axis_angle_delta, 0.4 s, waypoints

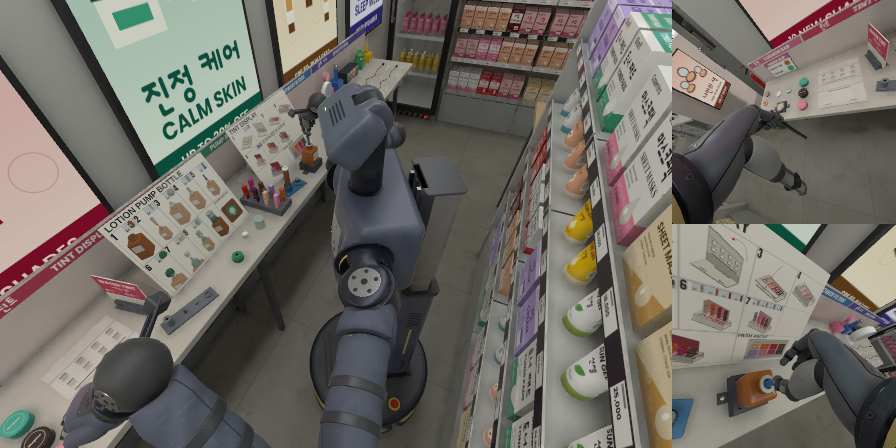R 202 -718 990, 3 -6 -100, 39 -92 7, 8, tips 15 31 123, 15 65 125, 7 43 74, -10 40 66, -21 39 59. L 465 397 1182, 0 0 -100, -100 0 0, 96, tips 15 12 123, 21 -106 124, 4 -106 125, -13 -107 122, -28 -104 102. Base. Camera 143 551 1731, -3 -69 -72, -100 7 -3

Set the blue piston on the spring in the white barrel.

right position: -0.1 0.0 0.9; rotation: -0.05 0.90 -0.44 0.3; gripper: 1.8; thumb: -0.1 -1.0 0.3; index: 0.0 0.0 0.0; middle: 0.0 0.1 0.0; ring: 0.0 0.0 -0.1; little: 0.0 0.0 0.0
left position: 0.1 -0.4 0.1; rotation: 0.97 0.24 -0.06 0.2
base: 0.0 0.0 0.0
